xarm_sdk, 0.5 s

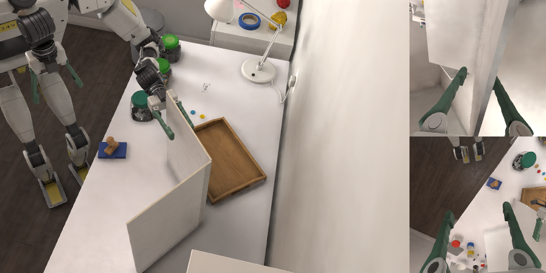R 433 32 446, 0 0 -100, 0 100 0, 124. L 685 327 331, 100 -8 -2, 8 100 -1, 56. Camera 1377 -114 1421, -47 37 -81, 54 84 7
right.set_servo_cartesian([432.6, 32.0, 445.9, -179.9, 0.0, -180.0])
right.set_gripper_position(850)
left.set_servo_cartesian([685.0, 326.9, 330.9, -165.4, 88.8, -170.0])
left.set_gripper_position(382)

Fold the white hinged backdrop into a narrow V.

right.set_servo_cartesian([432.5, 32.0, 446.0, -180.0, 0.0, -180.0])
left.set_servo_cartesian([684.9, 327.0, 331.4, -167.4, 88.8, -172.1])
left.set_gripper_position(108)
